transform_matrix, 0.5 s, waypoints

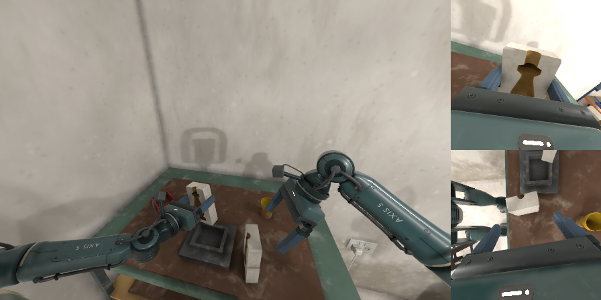R 426 -34 194, -10 46 -88, 98 22 0, 110. L 502 211 167, 96 -29 -5, -27 -94 22, 80. Base. Camera 119 24 539, 88 23 -41, 25 -97 0
right matrix: -0.192 0.976 -0.102 0.426 0.862 0.217 0.459 -0.034 0.470 0.000 -0.883 0.194; gripper: 0.110
left matrix: 0.114 -0.270 0.956 0.502 0.192 -0.938 -0.288 0.211 0.975 0.216 -0.055 0.167; gripper: 0.080
base: 0.000 0.000 0.000

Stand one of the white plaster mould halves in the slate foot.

right matrix: -0.193 0.976 -0.103 0.425 0.861 0.219 0.460 -0.034 0.471 0.000 -0.882 0.194
left matrix: 0.042 -0.040 0.998 0.468 0.041 -0.998 -0.041 0.172 0.998 0.042 -0.040 0.159; gripper: 0.070
